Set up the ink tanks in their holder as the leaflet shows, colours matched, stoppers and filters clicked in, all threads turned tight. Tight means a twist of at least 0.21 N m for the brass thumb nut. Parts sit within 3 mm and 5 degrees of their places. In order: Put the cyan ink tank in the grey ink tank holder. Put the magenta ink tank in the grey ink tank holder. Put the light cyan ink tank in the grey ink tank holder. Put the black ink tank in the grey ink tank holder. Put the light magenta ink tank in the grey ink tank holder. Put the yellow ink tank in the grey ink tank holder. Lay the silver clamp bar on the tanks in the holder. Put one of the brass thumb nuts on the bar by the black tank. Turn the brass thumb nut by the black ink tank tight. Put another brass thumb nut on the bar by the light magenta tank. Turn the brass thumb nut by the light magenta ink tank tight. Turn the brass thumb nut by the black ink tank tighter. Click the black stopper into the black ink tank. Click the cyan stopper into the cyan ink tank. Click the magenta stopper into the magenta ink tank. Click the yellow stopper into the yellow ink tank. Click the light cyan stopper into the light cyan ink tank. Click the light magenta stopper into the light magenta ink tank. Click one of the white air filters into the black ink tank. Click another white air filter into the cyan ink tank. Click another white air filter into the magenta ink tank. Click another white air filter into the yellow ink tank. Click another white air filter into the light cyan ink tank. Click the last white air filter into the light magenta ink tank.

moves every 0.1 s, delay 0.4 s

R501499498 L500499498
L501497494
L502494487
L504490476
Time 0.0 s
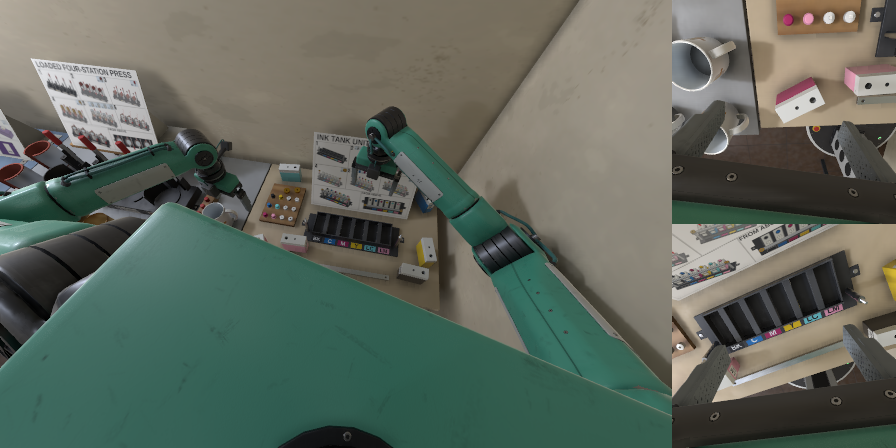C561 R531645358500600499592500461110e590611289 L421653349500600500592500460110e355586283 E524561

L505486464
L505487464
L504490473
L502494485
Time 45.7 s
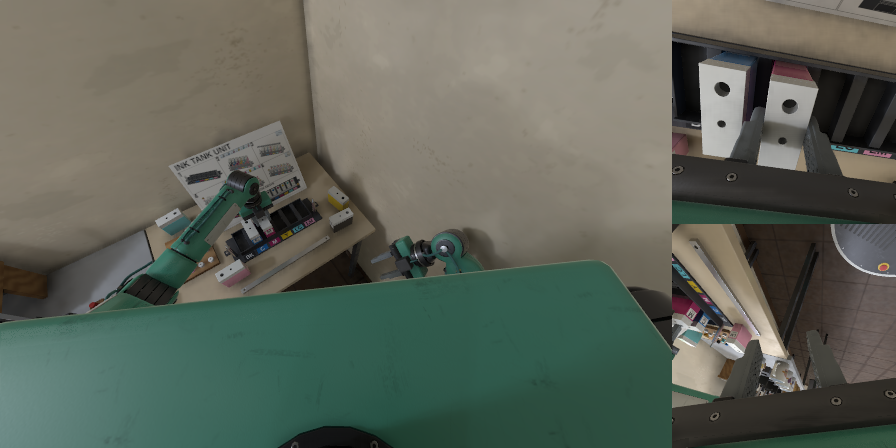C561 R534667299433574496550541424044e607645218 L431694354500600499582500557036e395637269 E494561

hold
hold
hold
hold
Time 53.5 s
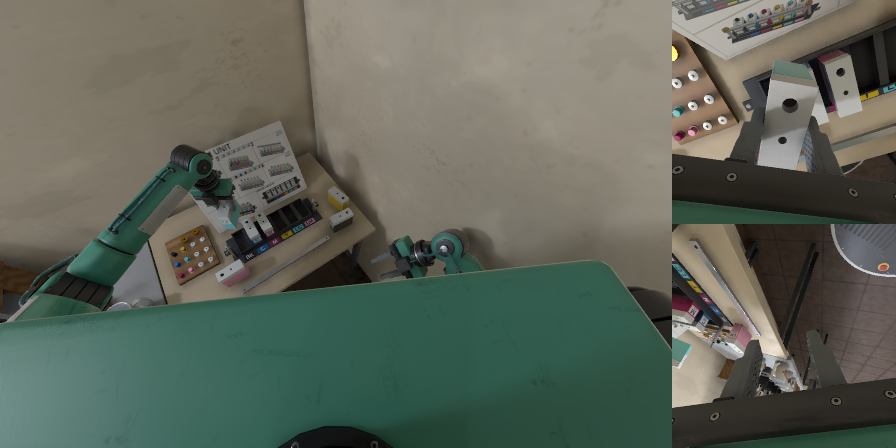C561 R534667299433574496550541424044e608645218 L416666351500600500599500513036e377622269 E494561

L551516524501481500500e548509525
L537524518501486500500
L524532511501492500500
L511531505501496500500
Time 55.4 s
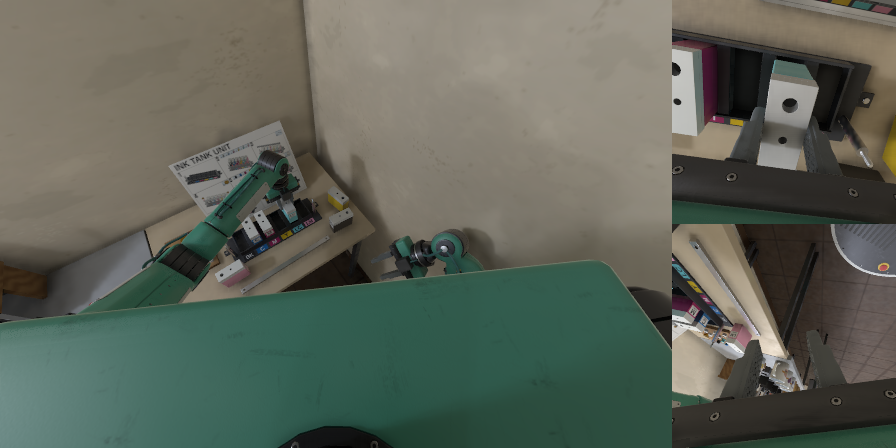C561 R534667299433574496550541424044e607645218 L453687368500600500582500557036e411633286 E494561

L500503500
L499503500501500499500
L499503500
L499504499
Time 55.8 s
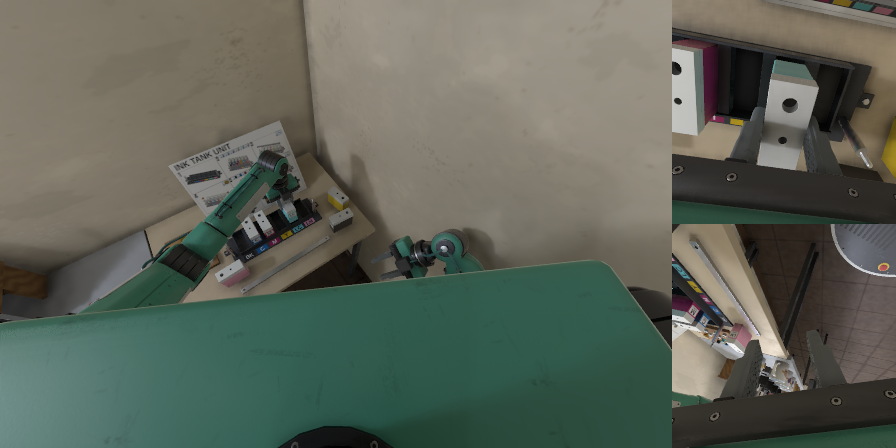C561 R534667299433574496550541424044e607645218 L452687369500600500582500558036e411633286 E494561

L500504499
L500504499
L500504499
L500503499
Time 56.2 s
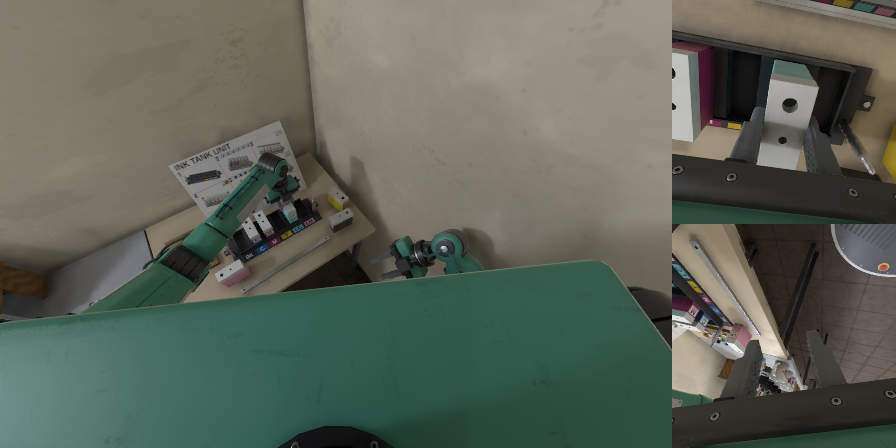C561 R534667299433574496550541424044e607645218 L452690369500600500582499558036e411633286 E494561

L500504498
L500504498
L500504499
L500504499
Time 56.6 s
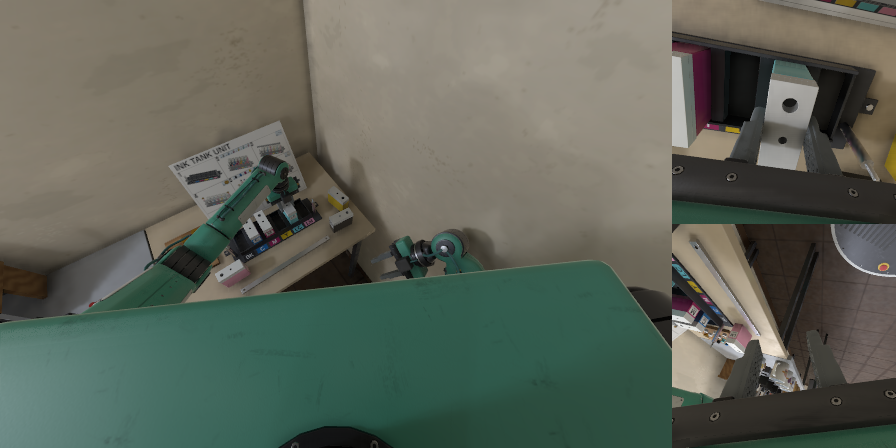C561 R534667299433574496550541424044e607645218 L452692369501600501582499557036e412634285 E494561

L500504499
L499503499
L499503499
L500503499
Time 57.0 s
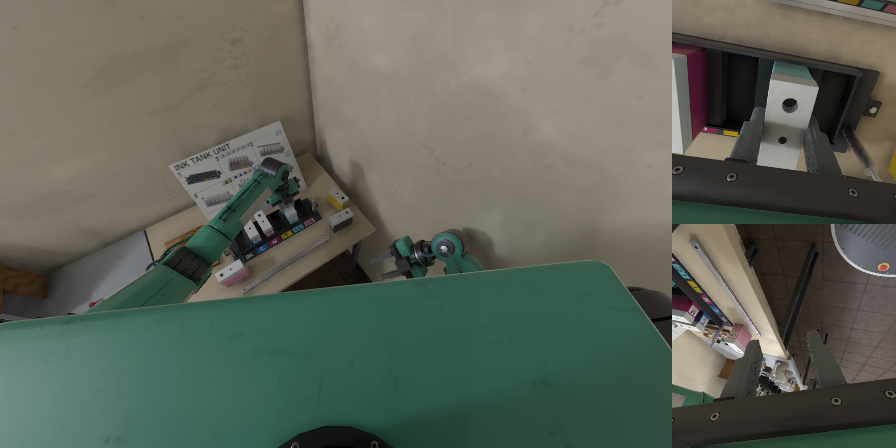C561 R534667299433574496550541424044e607645218 L452694369500600500582499557036e413634285 E494561

L500498499
hold
hold
hold
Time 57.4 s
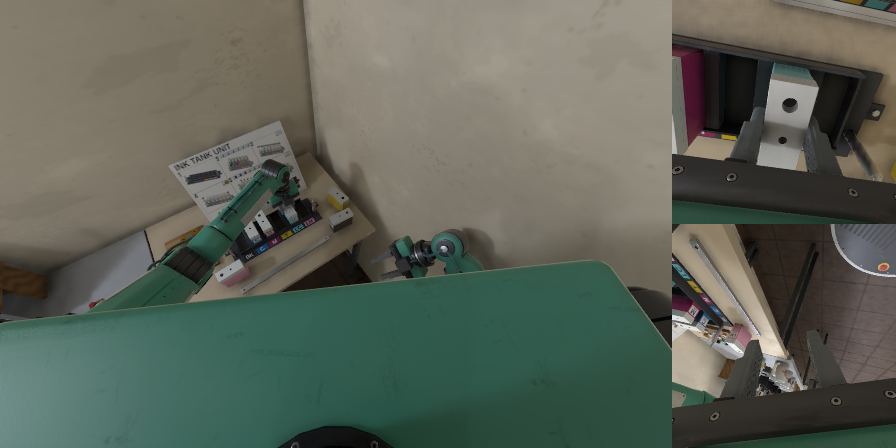C561 R534667299433574496550541424044e607645218 L452696369501600500582499558036e413635285 E494561

hold
hold
L500499499500500500510
L500499499500500500508
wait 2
L500499499
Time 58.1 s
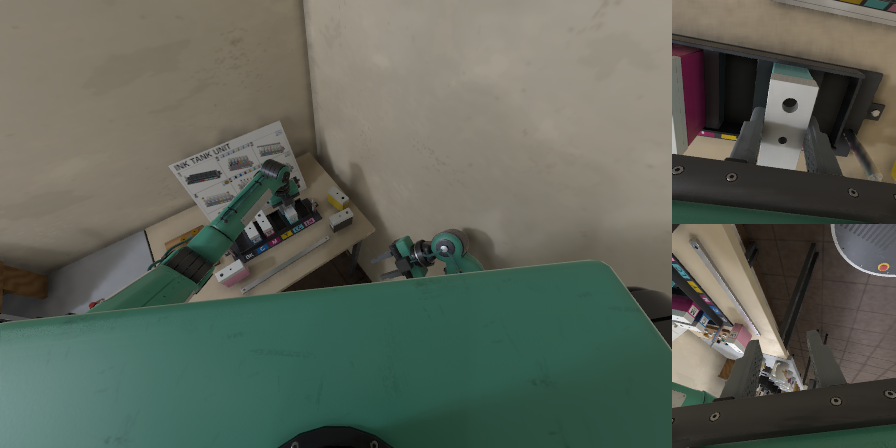C561 R534667299433574496550541424044e607645218 L452696369500600501582499558036e413635285 E494561

L500493499
L500483499
L502474498500502500500
L508467497500507500516
L520472496500517500500
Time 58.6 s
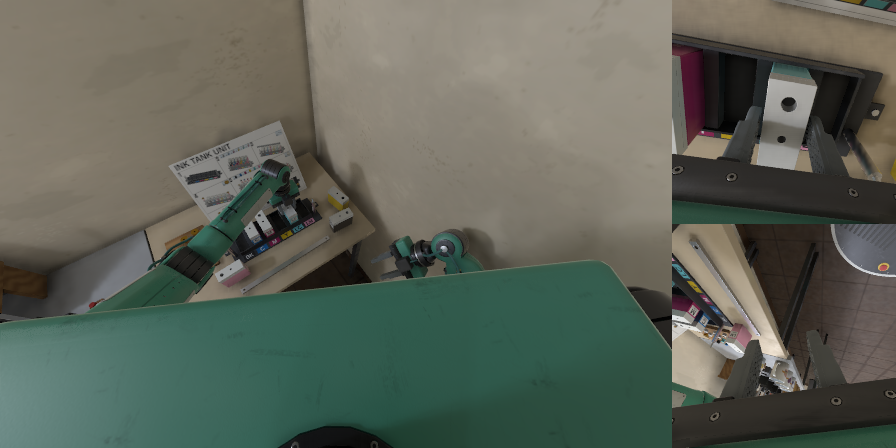C561 R534667299433574496550541424044e607645218 L453696369500600500582499558044e413634285 E494561

L533486495500529500500
L542496493500537500500
L546499492500541500500
L549500491500543500500
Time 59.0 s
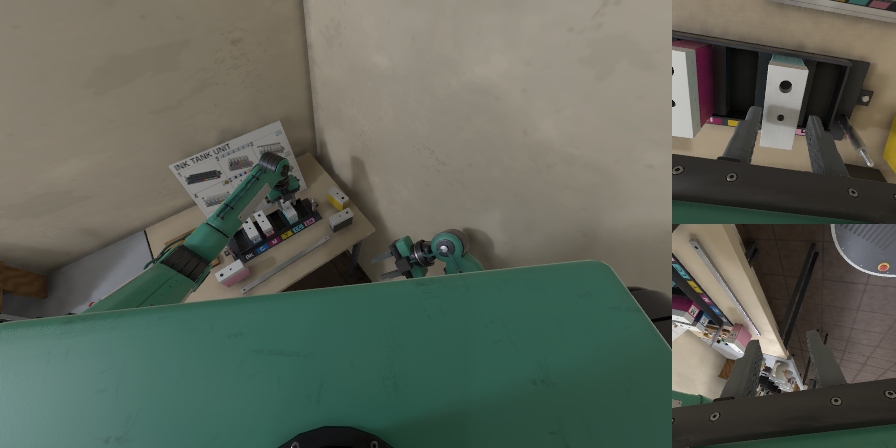C561 R534667299433574496550541424044e607645218 L455684369500600501586499551060e412632287 E494561

L549500491499544500500
L548500491499543500500e524488518
L548500492500543500500e525487517
L545501492500540500500e526489515
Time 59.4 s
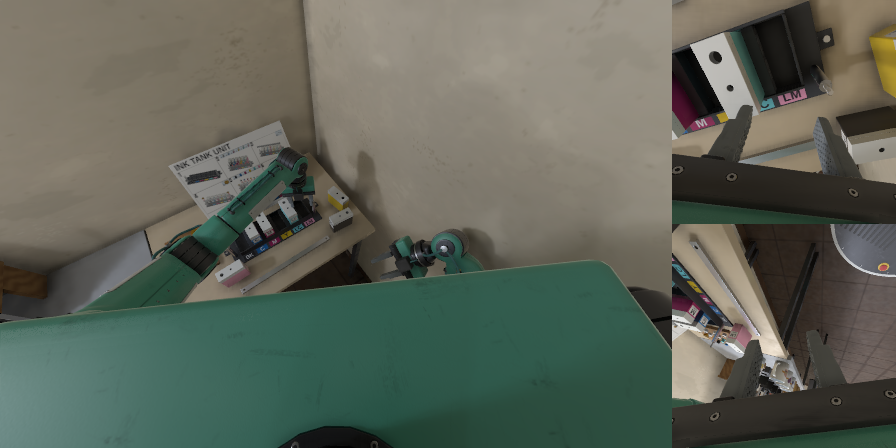C561 R534667299433574496550541424044e607645218 L474683366500600501600500496060e419630293 E494561

L538503492500534500500
L526507494500524500500
L514513496500513499500
L504512498500505499500
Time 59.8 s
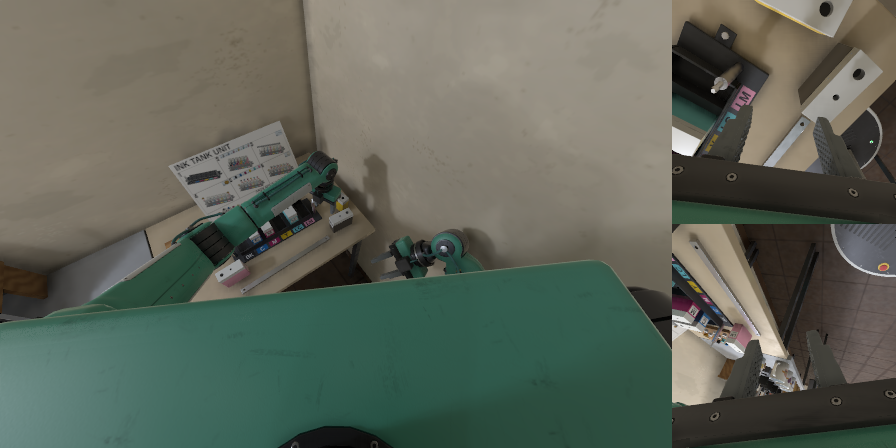C561 R534667299433574496550541424044e607645218 L496684363500600500576500435060e430625300 E494561

L500505499
hold
hold
L499500499
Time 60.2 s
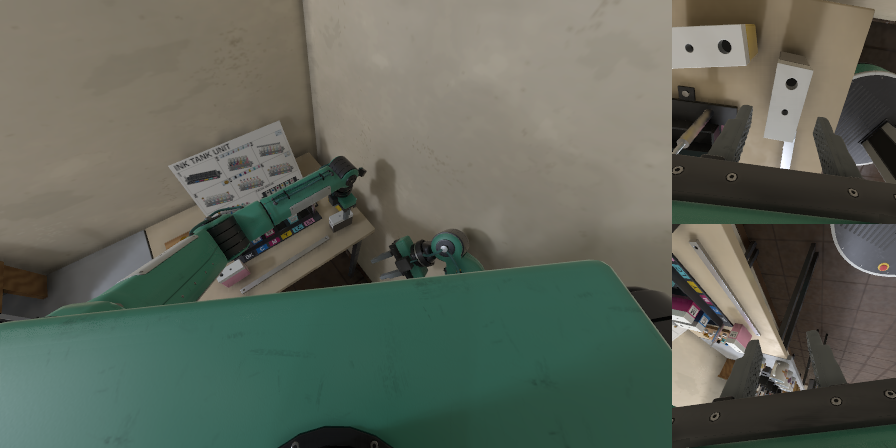C561 R533667299433574496550541424044e607645218 L505688361500600500553500415060e435624302 E494561

L499508499500501500500
L500517498
L500520498
L499519499
L499511500
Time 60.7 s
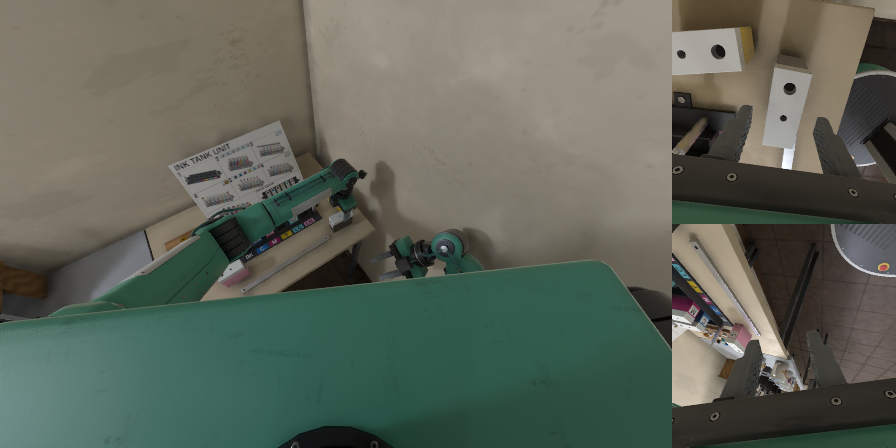C561 R533667299433574496550541424044e607645218 L506689361500600500552500415060e436625301 E494561

L499502499
hold
hold
hold
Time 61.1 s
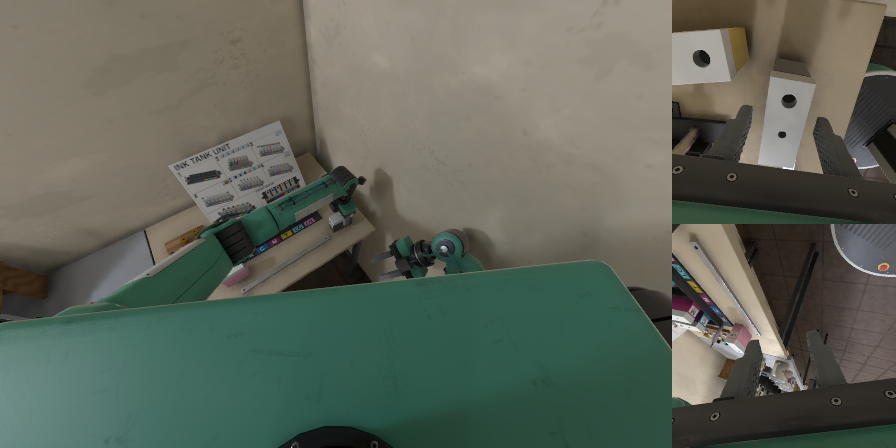C561 R533667299433574496550541424044e607645218 L506698361500600499552499414060e439626300 E494561

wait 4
L498499499501500500460
L499499499501500500460
L499499499500500500460
L499499499500500500490
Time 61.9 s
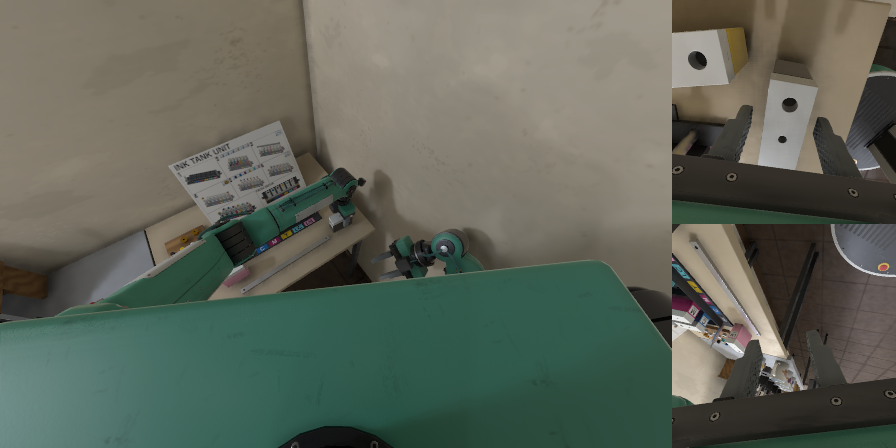C561 R533667299433574496550541424044e607645218 L506698361500600500552500414060e439626300 E494561

L499494499500500500490
L498484499500500500490
L493469498500497499500
L484455495500492500500
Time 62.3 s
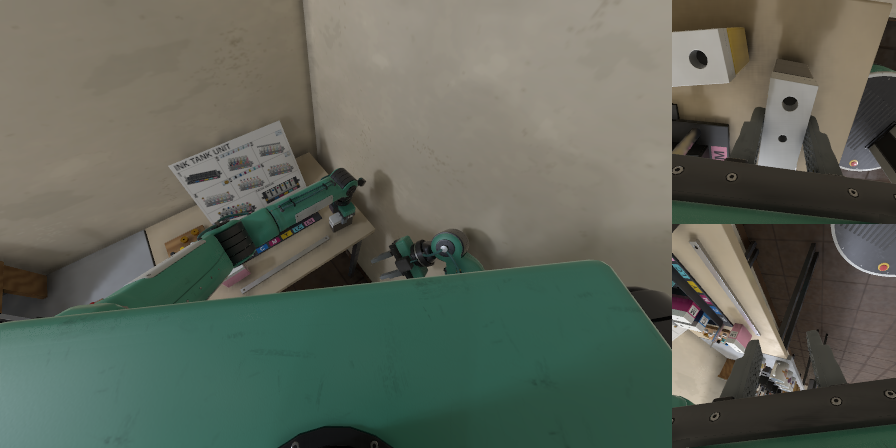C561 R533667299433574496550541424044e607645218 L506698361500600500552500414036e438626300 E494561

L470453492500486500500
L455463490500479500500e457500492
L444476487500474500500e452504484
L439485485499471500500e452507477
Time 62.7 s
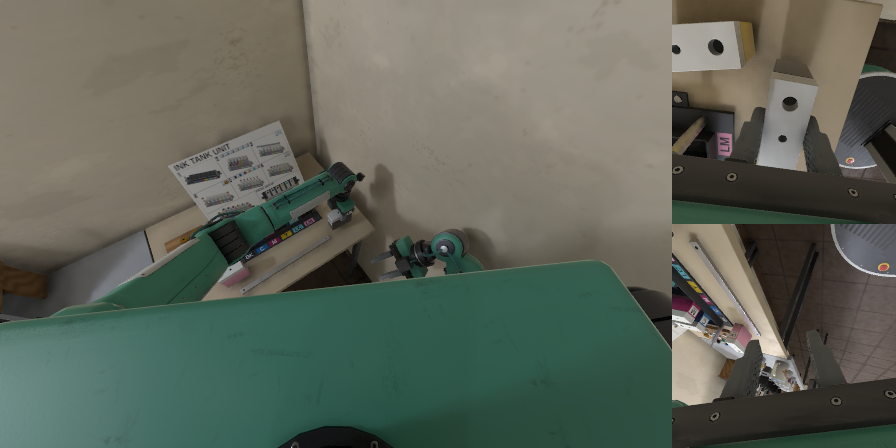C561 R533667299433574496550541424044e607645218 L502686360500600500556500417036e432625300 E494561

L438490485499470499500e454507473
L437490485500470500500
L437490485500470500500
L438491485500470500500
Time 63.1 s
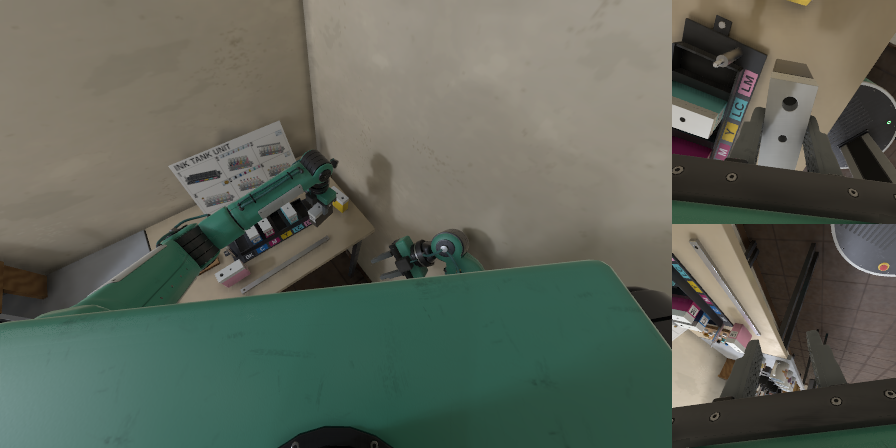C561 R534667299433574496550541424044e607645218 L481674355500600500582500443036e412627294 E494561

L437491485499470500500
L438491485499470500500
L439492485500471500500
L439493485500471501500
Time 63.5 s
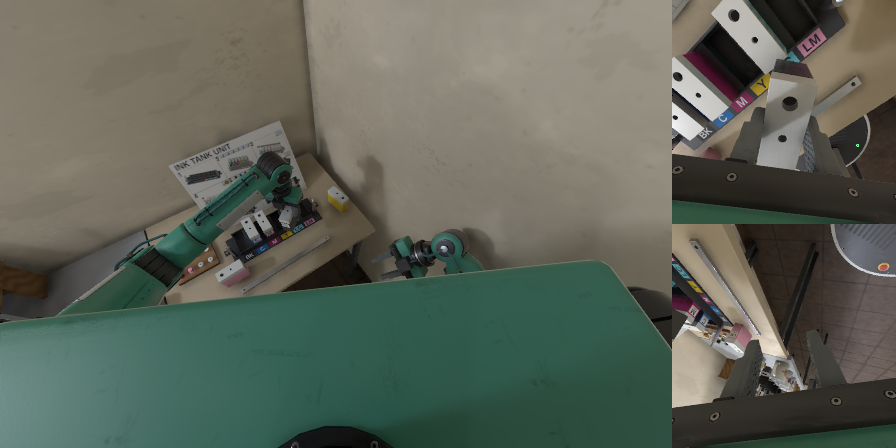C561 R534667299433574496550541424044e607645218 L457671349501600501598499479036e398629283 E494561

L443501487500473501500
L451513488500476500500e480495472
L463526490500481500500
L477534494500488500500
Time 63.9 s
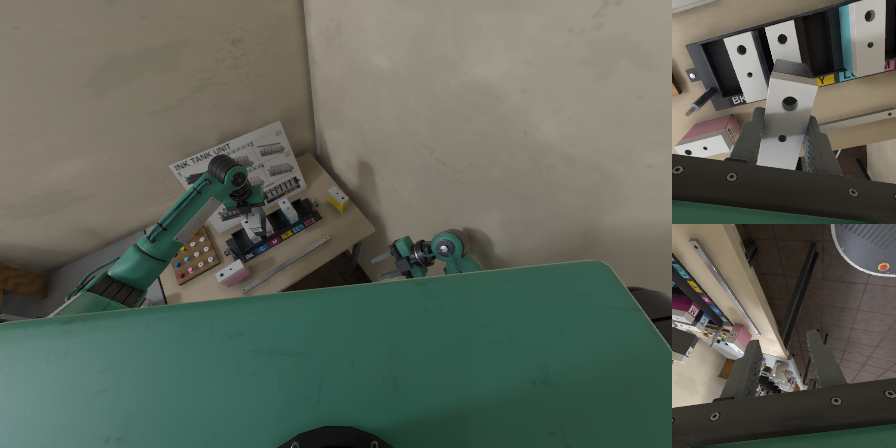C561 R534667299433574496550541424044e608645218 L426667342501600500595499530036e379628264 E494561

L488535497500494500500
L496528498500498501500
L500517498
L501506499
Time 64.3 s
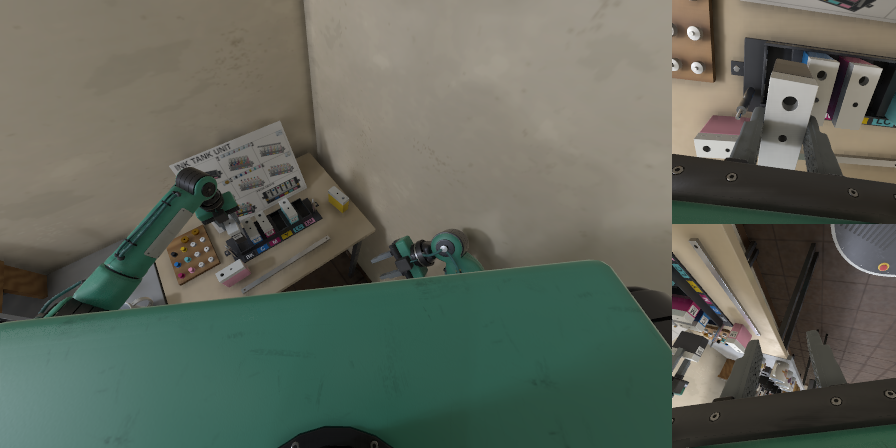C561 R534667299433574496550541424044e608645219 L410678339501600500583499556036e374628253 E494561

hold
hold
hold
hold
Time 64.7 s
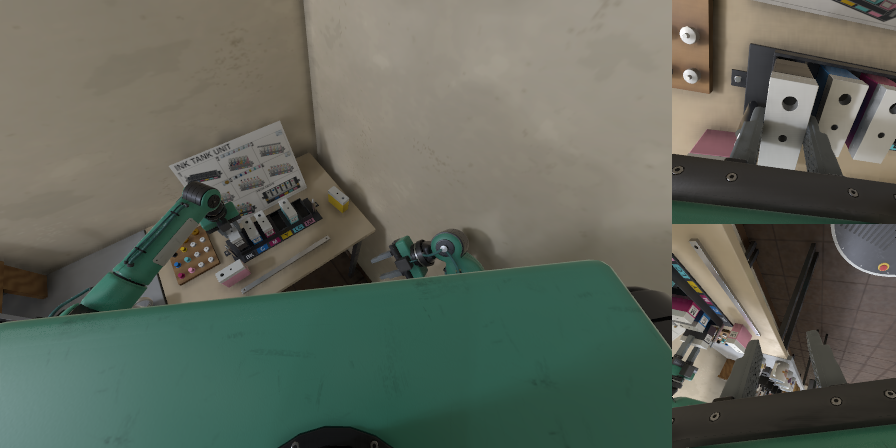C561 R534667299433574496550541424044e608645218 L408687338500600500582500558036e375630252 E494561

L502498500
hold
L501498499
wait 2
L501500499
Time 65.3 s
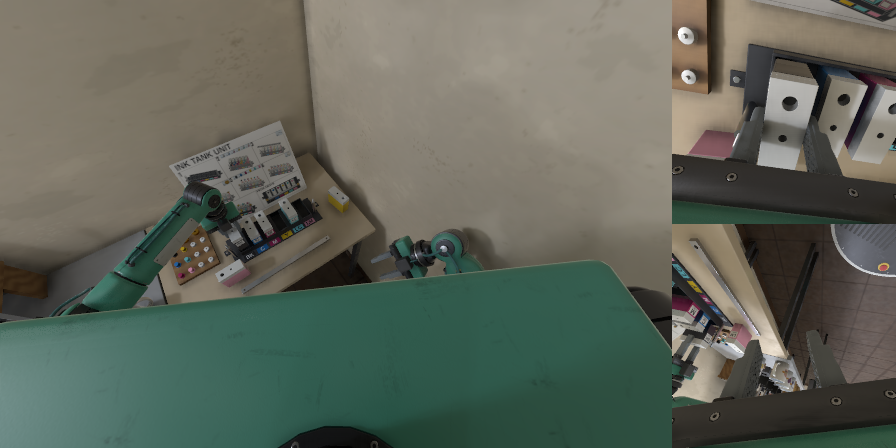C561 R534667299433574496550541424044e608645218 L409686338500600500582500558036e376630252 E494561

L501502499
L501503499499501501500
L500504498
L500504499
L501504499
L501504499
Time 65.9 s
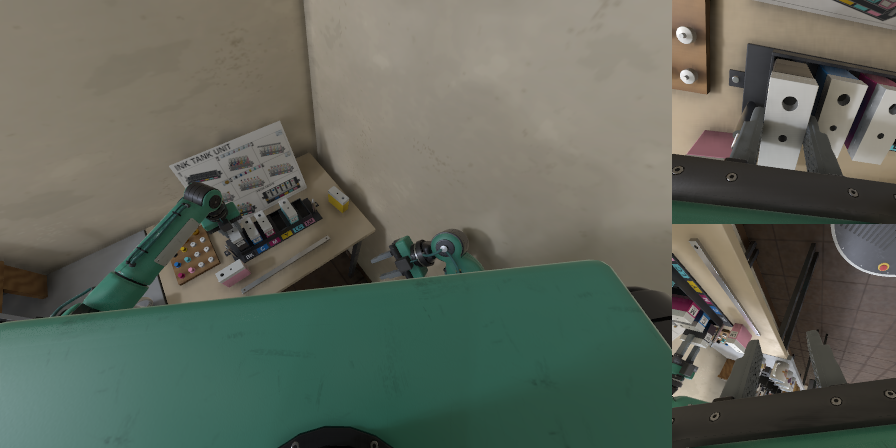C561 R534667299433574496550541424044e608645218 L409687338500600500582500557036e376630252 E494561

L500504499
L500504499
L501504499
L501504499
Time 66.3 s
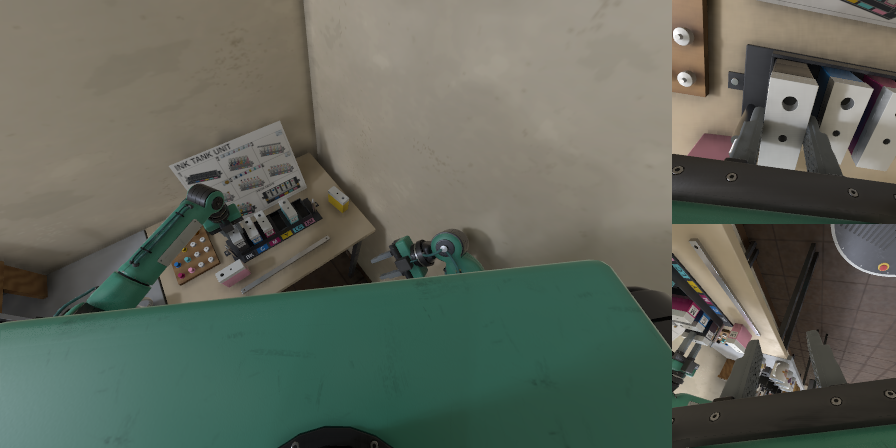C561 R534667299433574496550541424044e608645218 L409690338499600499582501557036e377631252 E494561

L500503499
L500503499
L501504499
L501504499
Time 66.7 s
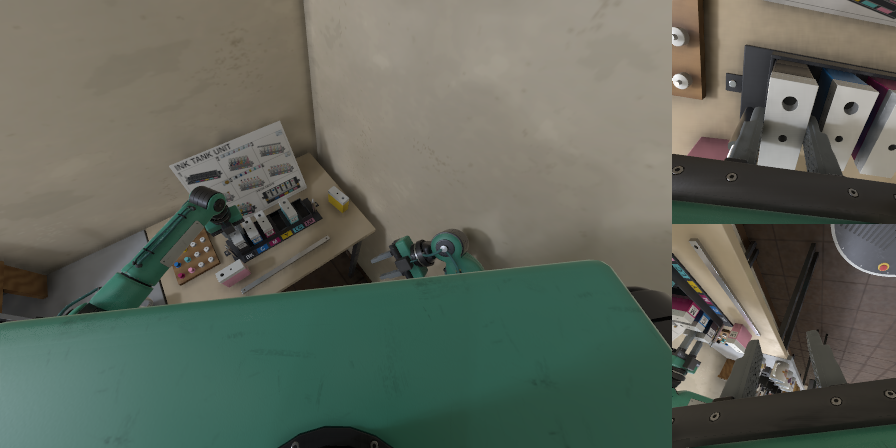C561 R534667299433574496550541424044e608645218 L409693338499600499582501557036e378631252 E494561

L501502499
hold
hold
L500500499500500500510
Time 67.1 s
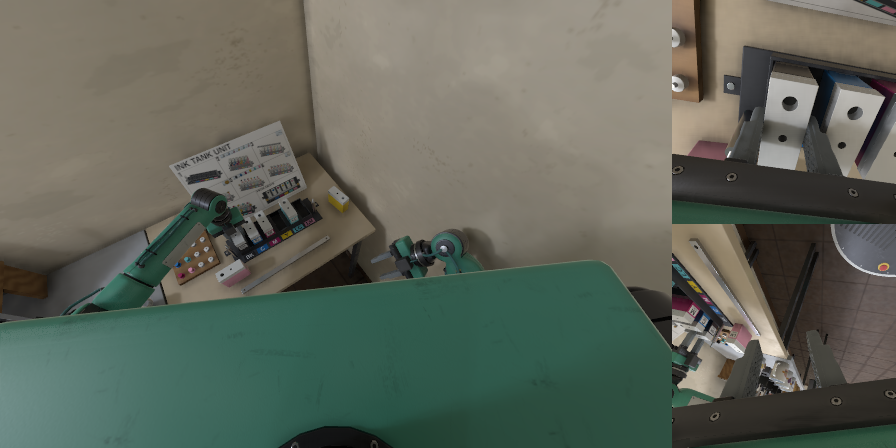C561 R534667299433574496550541424044e608645218 L409695338499600499582501557036e378632252 E494561

L500500499500500500508
hold
hold
hold
L501498499
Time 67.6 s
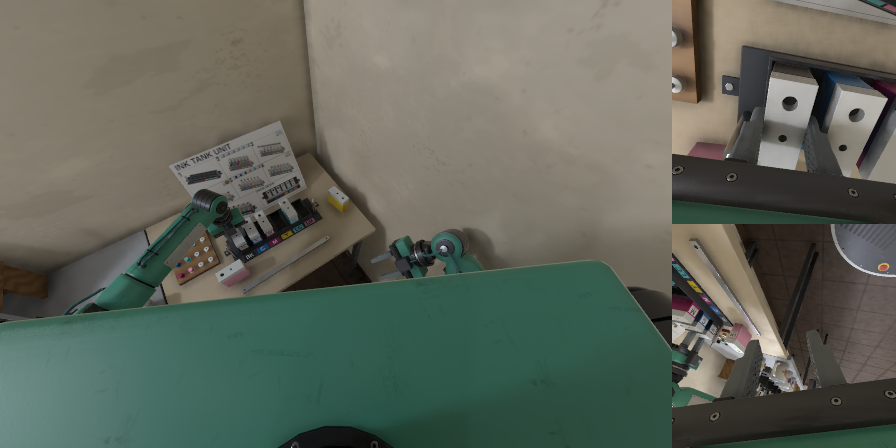C561 R534667299433574496550541424044e608645218 L409696338499600499582501557046e378632252 E494561

L501494499
L500486499
L499476498500498500500
L500467494500493500500
L500468487500483500516
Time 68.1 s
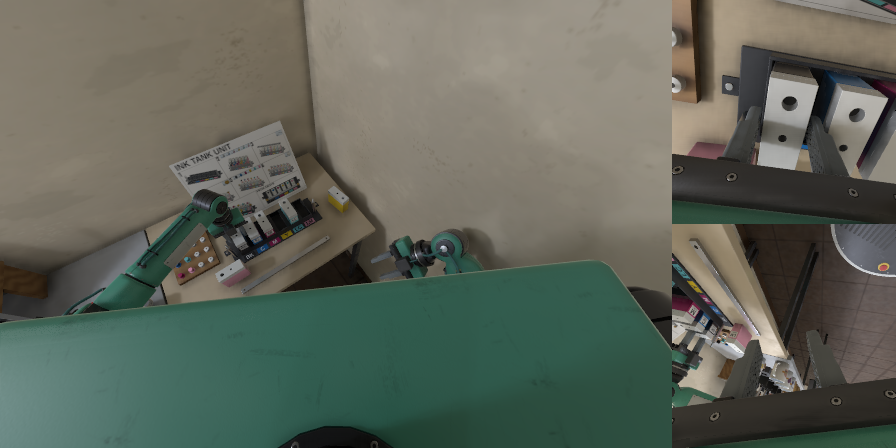C561 R534667299433574496550541424044e608645218 L409695338499600499582501557044e378632252 E494561

L501480478500471500500
L502491472500462500500e501508475
L502495469500458500500
L501496469500458500500
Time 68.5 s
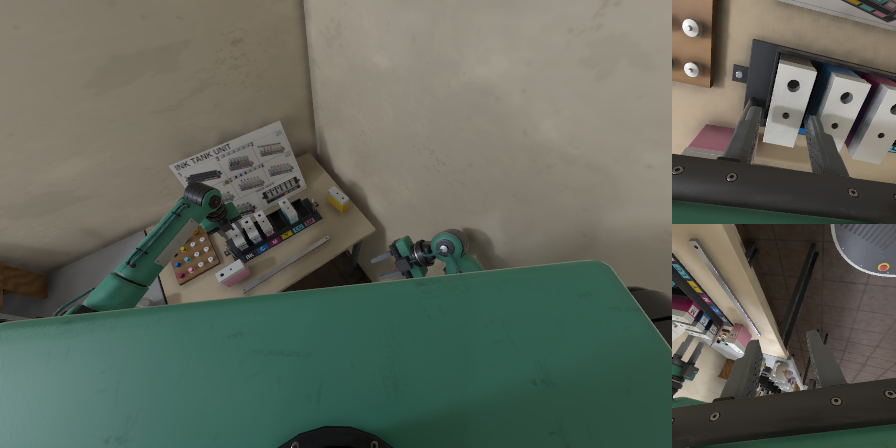C561 R534667299433574496550541424044e608645218 L409683336500600499574501567057e375630250 E494561

L502496469500457500500
L502496469500457501500
L502496468500457501500
L502501471500461500500
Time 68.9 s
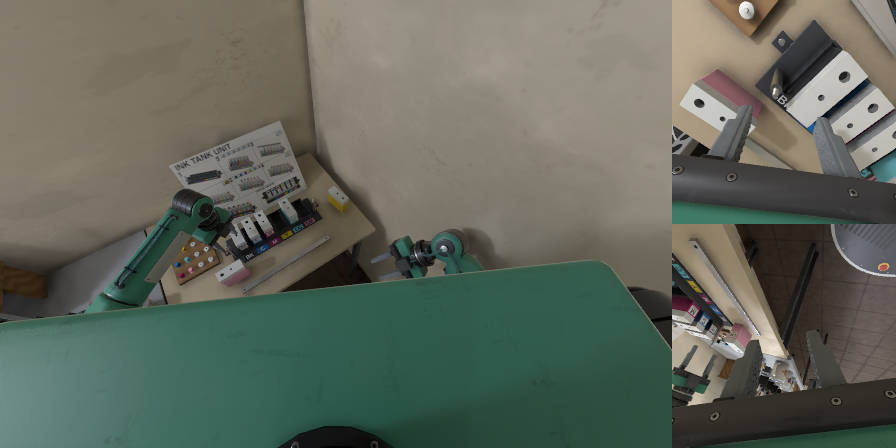C561 R534667299433574496550541424044e608645219 L410680323501600500523500597060e377635237 E494561

L502511475500466500500e520512471
L501519481499475500500e516509478
L501521490499486500500
L500516497
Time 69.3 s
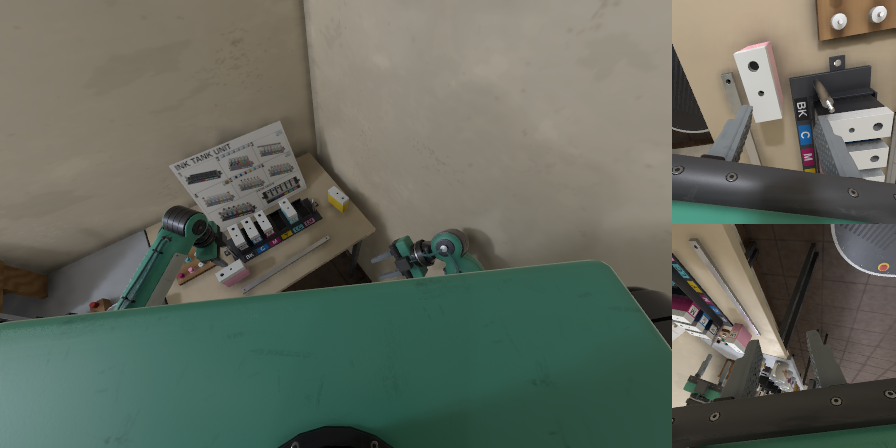C561 R534667300433574496550541424044e607645219 L410679310501600501460500592060e385641223 E494561

L500508498
hold
hold
hold
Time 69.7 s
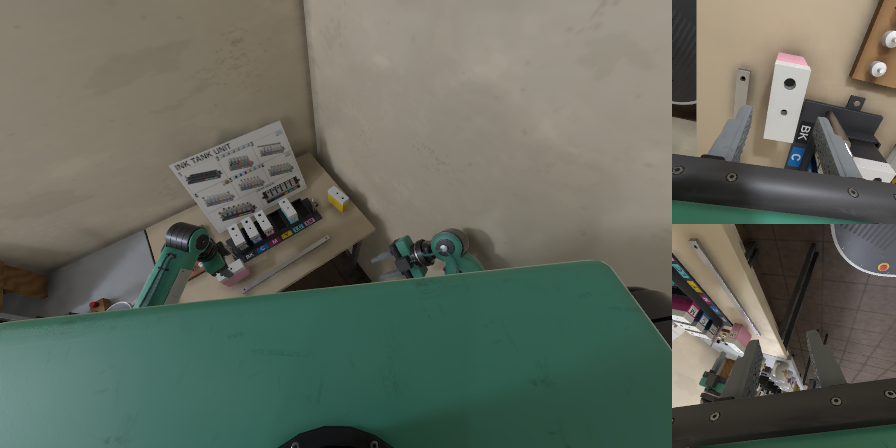C561 R534667300433574496550541424044e607646219 L411686306501600500439501579060e390644217 E494561

L500505500
L499511500
L499515500
L500517499
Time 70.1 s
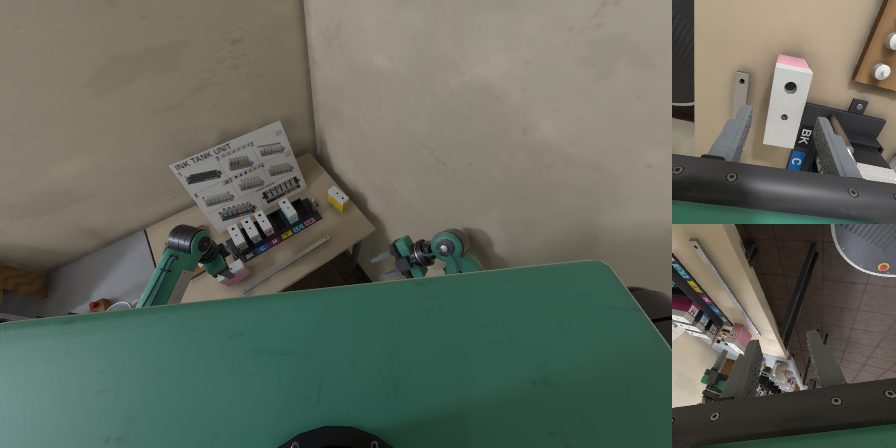C561 R534667300433574496550541424044e607646219 L411687305501600500439501579060e391644216 E494561

L501516499
L501512499
L500506499
hold
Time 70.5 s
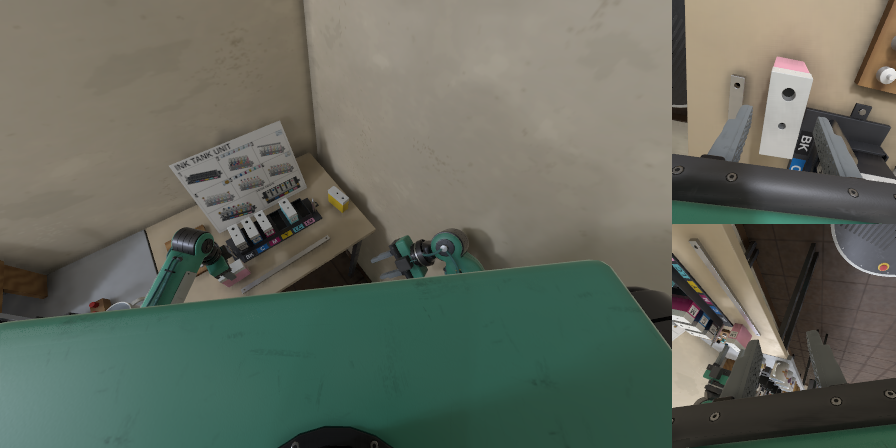C561 R534667300433574496550541424044e607646219 L410694305501600500439501579060e392645215 E494561

hold
L500499499501500500460
L500499499501500500460
L500499499500500501460
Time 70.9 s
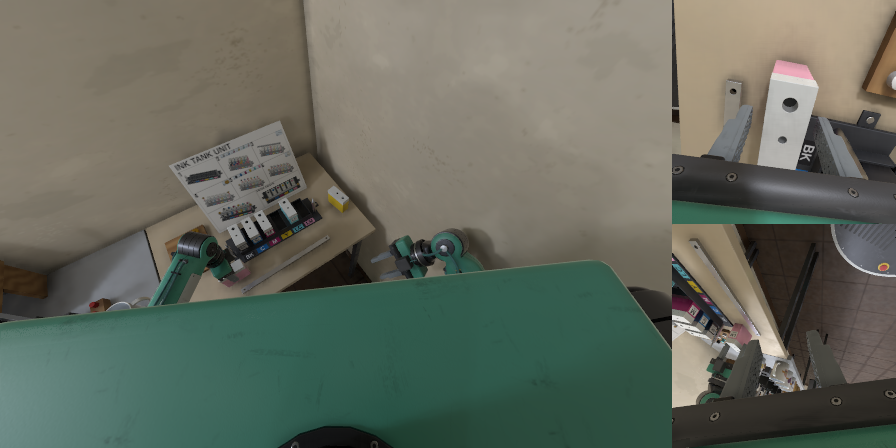C561 R534667300433574496550541424044e607645219 L410697305501600500439501579060e393645215 E494561

L500499500500500501464
L501498500500500500500
L501489500
L502477500500501500500e493497505
L507461505500505500500e490496513
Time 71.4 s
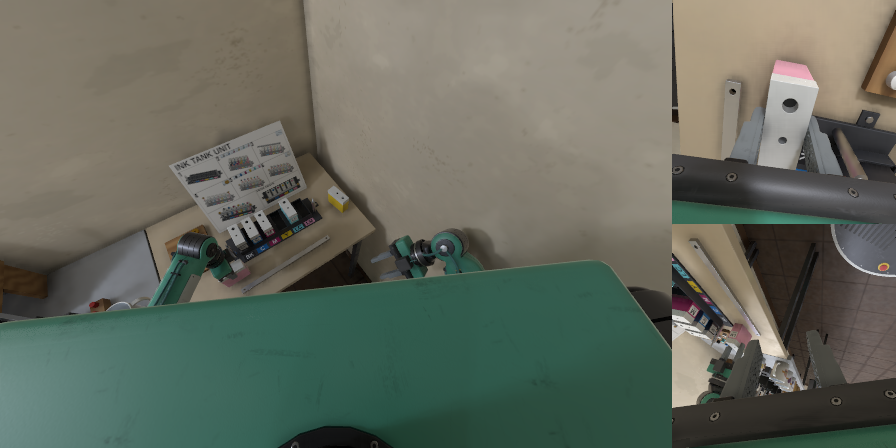C561 R534667300433574496550541424044e607646219 L410697305500600500439500579036e393645215 E494561

L516451511500510500500e492498525
L530457522500518500500
L541471531500526500500
L547480538500530500500e499495561
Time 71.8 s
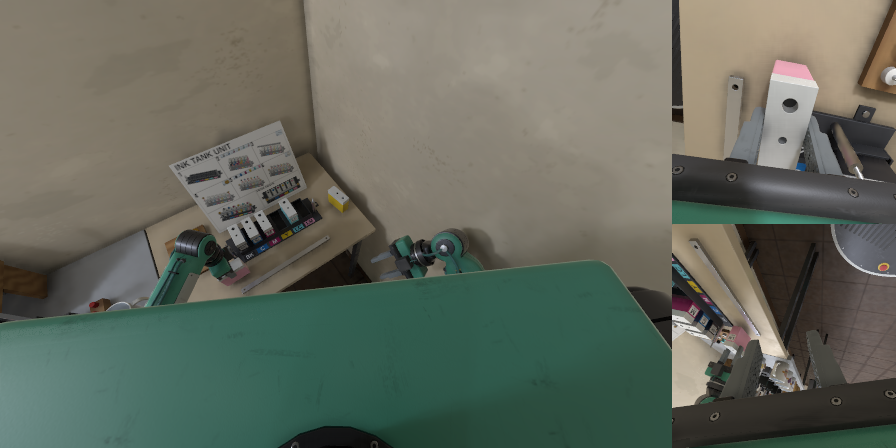C561 R534667300433574496550541424044e608646219 L411693306500600500440500580036e392644215 E494561

L548486542501532500500e493484569
L544490544501533499500e498482568
L542492547500533499500e513486564
L540493549500533499500e523488560
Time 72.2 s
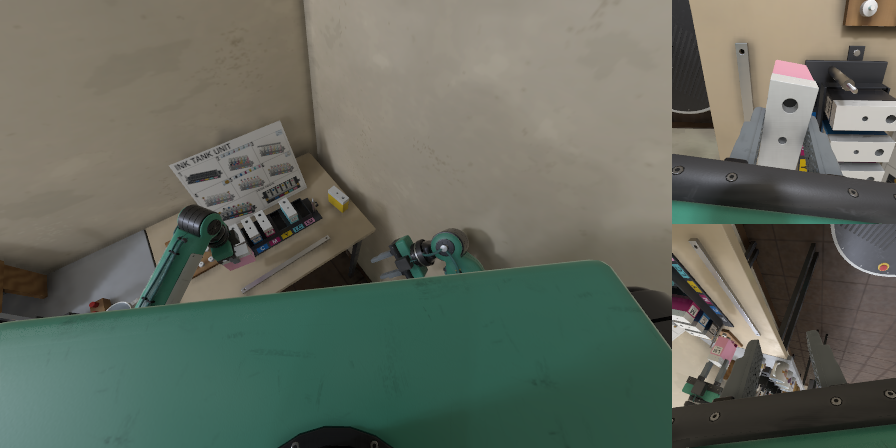C561 R534667300433574496550541424044e608646219 L422676315500600500463500593036e391644232 E494561

L539493552501534499500e526485558
L535494554501533500500e527481555
L531496556501533500500
L526501554500531499500
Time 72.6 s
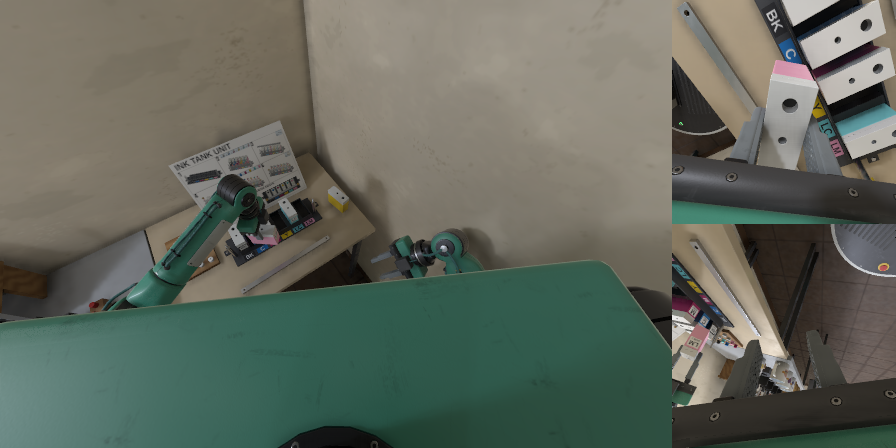C561 R534667299433574496550541424044e608645218 L444672337500600500517500598036e394637267 E494561

L522508550500528499500
L516521537501520500500
L510531523501513500500
L504531510
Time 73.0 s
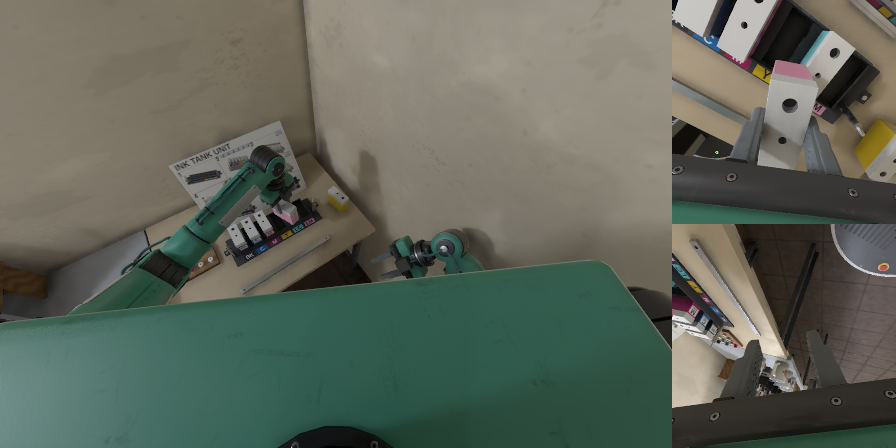C561 R534667299433574496550541424044e607645218 L458671361500600500563500578036e406628290 E494561

L501524503501502499500
L499513499
hold
hold
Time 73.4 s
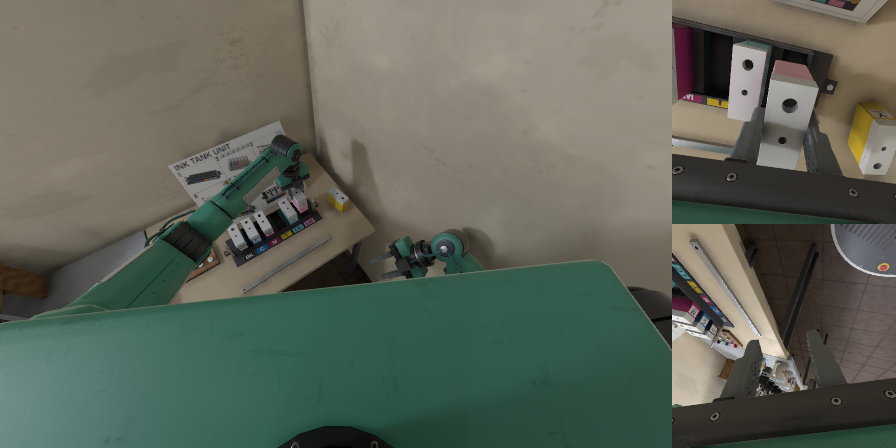C561 R533667299433574496550541424044e607645218 L464682376500600499582501558036e416624297 E494561

hold
hold
hold
L499499498
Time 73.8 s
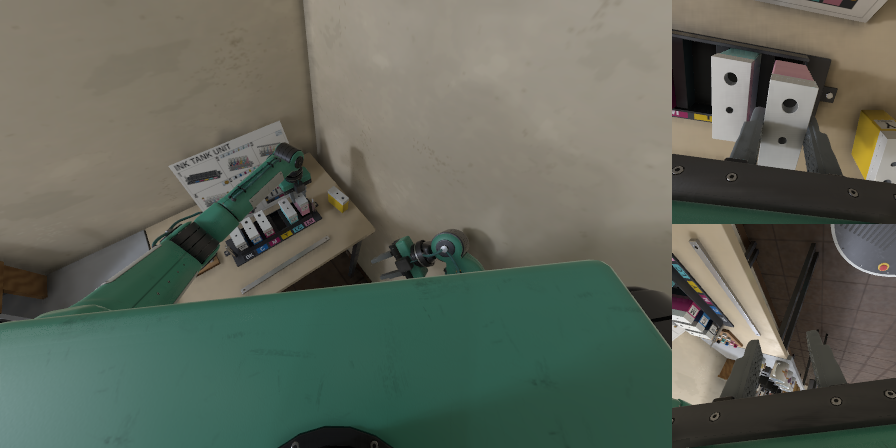C561 R534667299433574496550541424044e607645218 L464687377500600500582500557036e417625297 E494561

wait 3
L499500499
L499502499500500501500
L499504499
L500504500499500501500
L500503499
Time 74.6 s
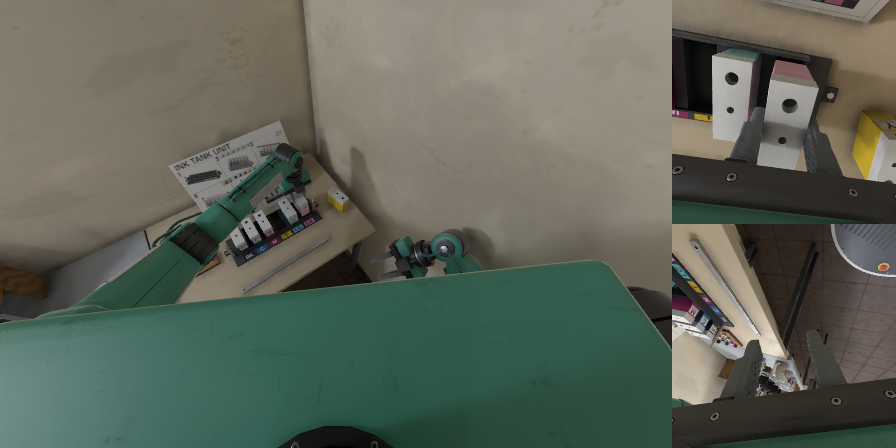C561 R534667299433574496550541424044e607645218 L463687376500600500582500557036e417626297 E494561

L500503499
L499504499
L499503499
L500503499
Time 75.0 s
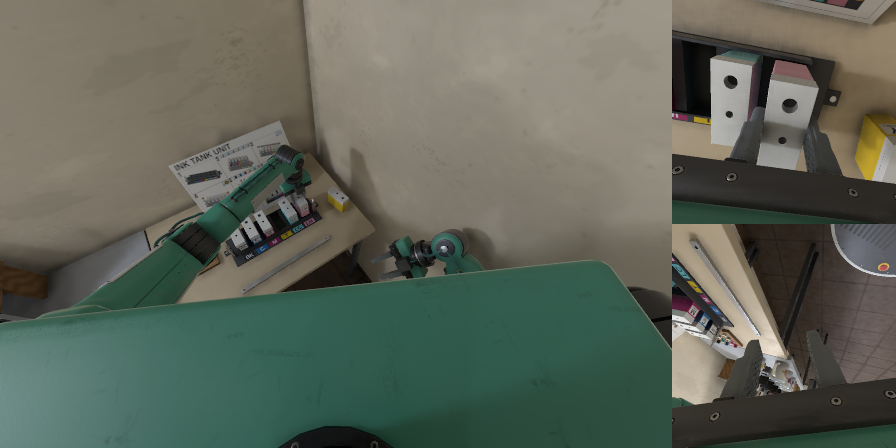C561 R534667299433574496550541424044e607645218 L464689377499600499582502557036e419626297 E494561

L500504499
L499504498
L499503499
L499503499
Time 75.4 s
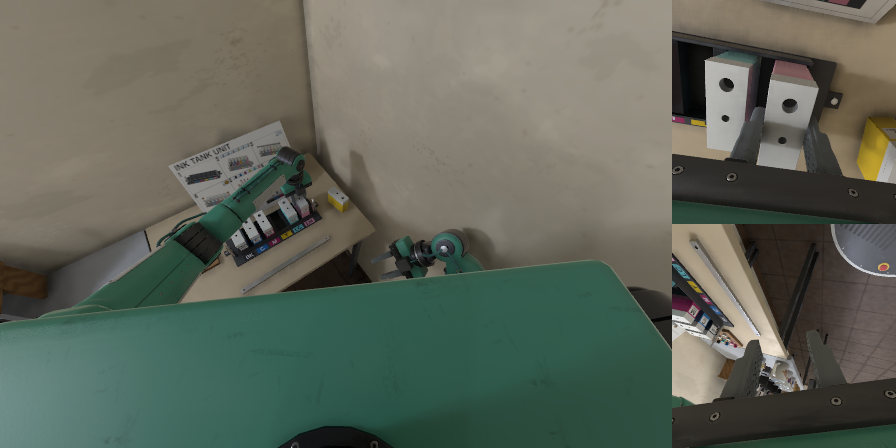C561 R534667299433574496550541424044e607645218 L463692377499600499582501558036e419626297 E494561

L499503499
L500503498
L500503498
L499503499
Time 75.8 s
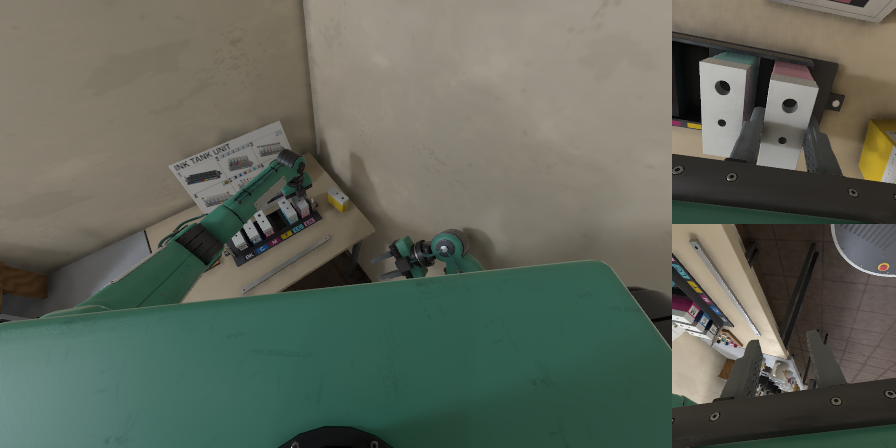C561 R534667299433574496550541424044e607645218 L463694377499600499582501558036e420626297 E494561

L499502499
hold
L499499499500500500500
hold
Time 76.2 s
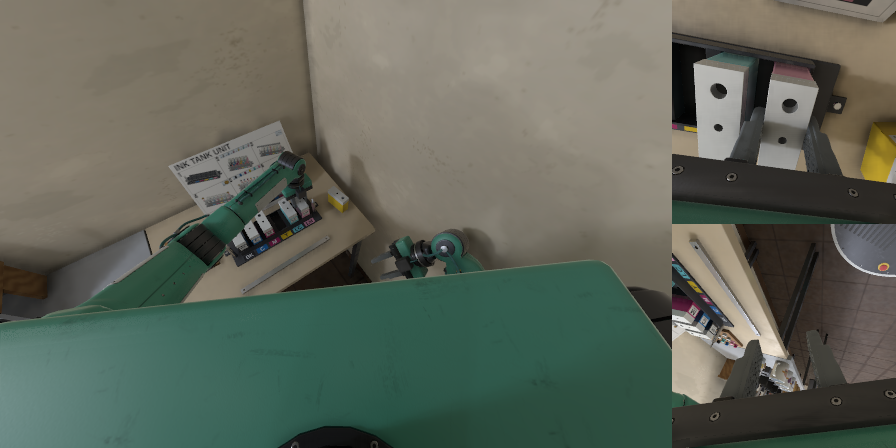C561 R534667299433574496550541424044e607645218 L463696377499600499582501558036e421627297 E494561

hold
hold
hold
hold
